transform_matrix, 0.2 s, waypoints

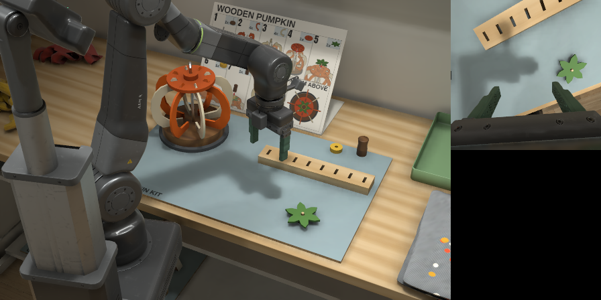R 318 -317 153, 0 0 -100, -59 -81 0, 88. Camera -962 -487 1137, 77 17 -61, 20 -98 -2
matrix: 0.807 -0.590 -0.002 0.318 -0.590 -0.807 0.003 -0.317 -0.004 -0.001 -1.000 0.153; gripper: 0.088

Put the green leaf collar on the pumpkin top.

matrix: 0.767 -0.642 -0.001 0.281 -0.642 -0.767 -0.002 -0.358 0.000 0.002 -1.000 0.115
